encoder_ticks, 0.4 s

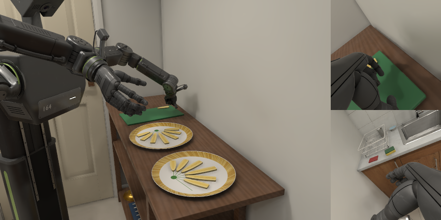R joints 141 40 -128 131 -126 69 10, 533 -125 1205, 73 53 -43, 47 -85 -25, 81, tips 13 -10 103, 18 89 104, 3 90 105, -11 90 102, -24 88 86. L joints 87 101 -120 86 53 -68 135, 244 716 865, 16 10 -98, 61 -79 2, 26, tips 13 -12 90, 13 -66 92, 5 -36 62, -8 -34 56, -17 -32 50. Torso joints 748. Base. Camera 851 -660 1379, -41 85 -33, 90 43 -3
3654,2508,597,3534,619,2831,2159,81,13,-10,103,18,89,104,3,90,105,-11,90,102,-24,88,86,3040,3195,679,3023,2651,1271,3580,26,13,-12,90,13,-66,92,5,-36,62,-8,-34,56,-17,-32,50,748,0,0,2048

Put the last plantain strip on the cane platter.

3654,2507,597,3533,619,2831,2158,81,13,-10,103,18,89,104,3,90,105,-11,90,102,-24,88,86,3003,3251,645,2906,2693,1396,3520,27,13,-12,90,13,-66,92,5,-36,62,-8,-34,55,-17,-32,50,748,0,0,2048
